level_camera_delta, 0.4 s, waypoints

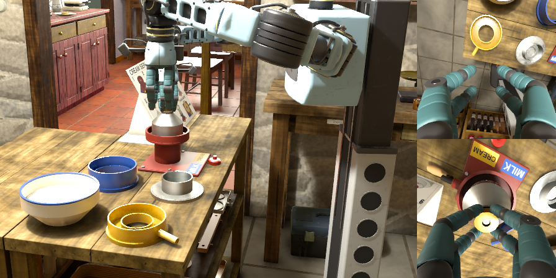R -119 441 1577, 0 100 0, 22 0 -98, 9, tips 19 -12 130, 19 13 130, -19 13 130, -19 -13 130. L -98 302 1124, 0 100 0, 0 0 100, 29, tips 19 22 131, 19 -22 131, -19 -22 131, -19 23 131. Base. Camera 631, 1 33 94, 100 -2 0

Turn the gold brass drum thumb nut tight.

R500499500501568500491t499510495i500480490m500482492r500519490 L500500501500500500499t500501500i500499500m500499500r500501500 B500500500
